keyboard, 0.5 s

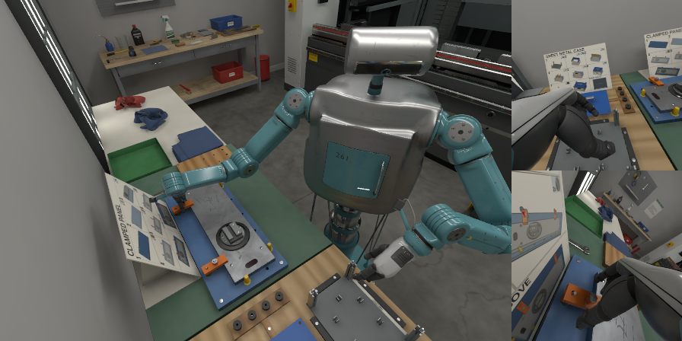R -359 781 735, 0 100 0, -24 0 97, 46, tips 14 6 127, 20 91 128, 5 42 91. L 240 655 356, -37 87 33, 65 -1 76, 37, tips 15 -11 124, 15 -82 126, 6 -44 74. Base. Camera 828, -4 65 76, 100 7 0

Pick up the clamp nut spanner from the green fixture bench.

R> r1 z24 thumb 1 -3 -1 index -3 4 -1 middle 1 0 -4
